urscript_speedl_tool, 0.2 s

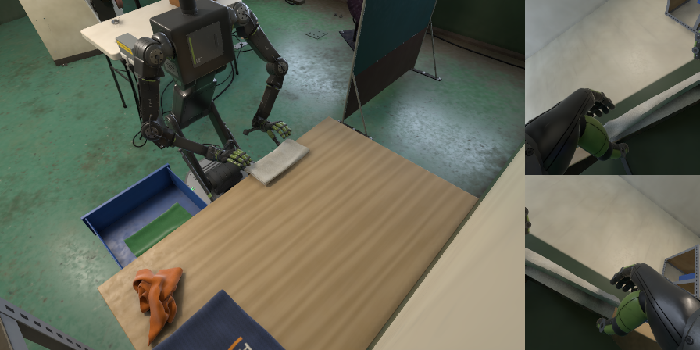R -113 1047 962, 75 29 -59, 20 -96 -21, 66, tips 15 6 124, 21 88 125, 4 87 125, -12 88 122, -27 88 109. L 46 1048 1113, 54 29 -79, -20 96 22, 66, tips 15 -6 124, 21 -87 125, 4 -87 125, -12 -88 121, -27 -90 109. Base. Camera 1849, -3 76 65, 100 5 0

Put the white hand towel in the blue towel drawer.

speedl(in_tool([-0.001, -0.006, 0.024, -0.07, 0.00, -0.01]), a=5) # right
rq_move(80) # right
set_thumb([0.000, 0.000, 0.000]) # right
set_index([0.000, 0.000, 0.000]) # right
set_middle([0.000, 0.000, 0.000]) # right
set_ring([0.000, 0.000, 0.000]) # right
set_little([0.000, 0.000, 0.000]) # right
speedl(in_tool([-0.004, 0.003, 0.027, 0.07, 0.01, 0.01]), a=5) # left
rq_move(80) # left
set_thumb([0.000, 0.000, 0.000]) # left
set_index([0.000, 0.000, 0.000]) # left
set_middle([0.000, 0.000, 0.000]) # left
set_ring([0.000, 0.000, 0.000]) # left
set_little([0.000, 0.000, 0.000]) # left
set_base([0.000, 0.000, 0.00])
